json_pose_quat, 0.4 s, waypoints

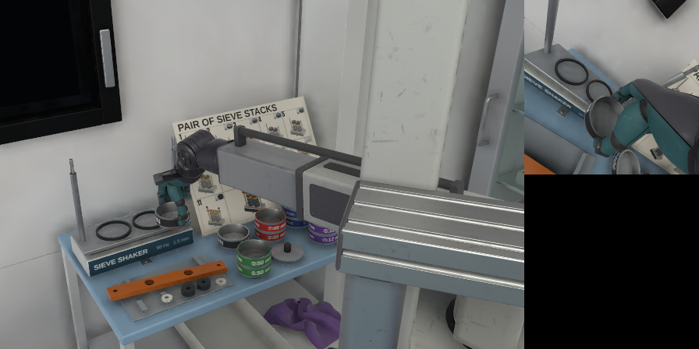R 393 693 118, 0 -1 -100, 63 77 0, 75, tips 16 2 122, 23 95 122, 6 90 123, -8 29 65, -17 31 56. Base. Camera -677 154 814, 86 26 -45, 30 -96 2
{"arm": {"position": [0.393, 0.693, 0.118], "rotation": [0.001, 0.337, 0.942, -0.003], "gripper": 0.075, "thumb": [0.016, 0.002, 0.122], "index": [0.023, 0.095, 0.122], "middle": [0.006, 0.090, 0.123], "ring": [-0.008, 0.029, 0.065], "little": [-0.017, 0.031, 0.056]}, "base": [0.000, 0.000, 0.000]}

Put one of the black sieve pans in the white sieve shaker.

{"arm": {"position": [0.362, 0.784, 0.120], "rotation": [-0.001, 0.336, 0.942, -0.001], "gripper": 0.059, "thumb": [0.016, 0.022, 0.121], "index": [0.023, 0.084, 0.123], "middle": [0.006, 0.081, 0.122], "ring": [-0.008, 0.030, 0.066], "little": [-0.016, 0.031, 0.061]}}
